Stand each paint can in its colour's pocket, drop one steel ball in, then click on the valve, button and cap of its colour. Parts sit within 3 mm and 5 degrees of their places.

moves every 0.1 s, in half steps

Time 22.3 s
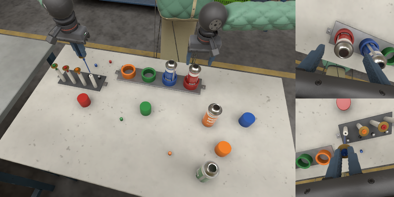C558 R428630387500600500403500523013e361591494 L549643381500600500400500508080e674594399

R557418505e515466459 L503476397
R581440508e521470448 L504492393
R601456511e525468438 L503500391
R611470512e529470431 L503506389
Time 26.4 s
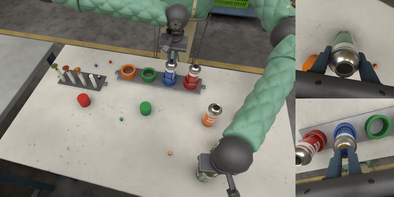C558 R522652395500600500403500523014e403581429 L548666280500600500400500508052e622606384

R501498502 L498442514
L492434531
L479440561
R503494505e505498495 L468458587
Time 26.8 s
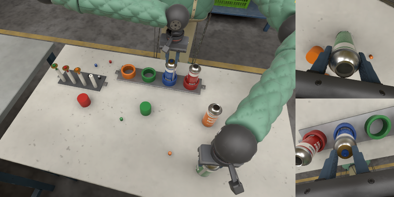C558 R522652395500600500403500523030e403581429 L546655285500600500400500508052e628600384

R503480505 L459476603500500500500
R501462502 L456488606
R487454503498500501500 L453494610
R465458505 L453494610
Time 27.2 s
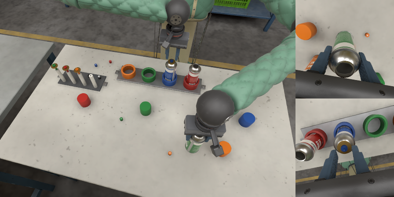C558 R521647395500600500403500523031e402578431 L537652306500600499400500508052e637598386

R431478510496500501500 L453492612
R405498513496500501500e429518570 L453492612
R391516514494500500500e423524583 L453492610
R387526512493500502500 L453492610
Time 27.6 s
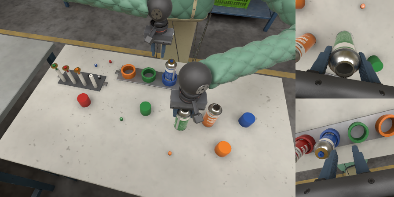C558 R504645397500600496403501523031e388579445 L527651328500600499400500508052e641598387

R389530513495500503500 L456492608
R392530514495500503500 L456492608
R389530513493500502500e436534598 L455494610e476500498
R389528513493500502500 L455492610
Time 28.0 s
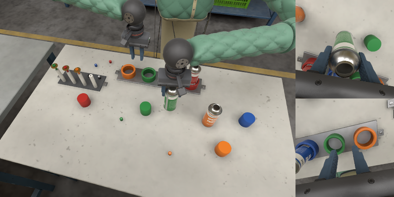C558 R481652399499600492403501523031e372587466 L518650350500600499400500508052e640597386

R388526515495500503500 L455490610
R391528514495500503500 L454492608
R391528512493500502500 L454494608
R389530513493500502500e466534603 L456492608
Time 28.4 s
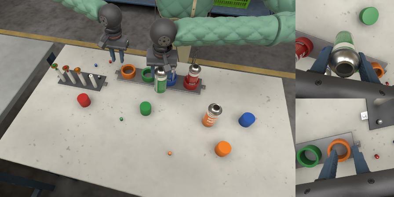C558 R457659402498599488403500523031e362595489 L508648373500600499400500508052e634596385

R389528513493500502500e473530600 L456492608
R391528514495500503500e478526594 L458492607
R392528514495502503500e484526587 L463502598
R389526513493502502500 L467508582
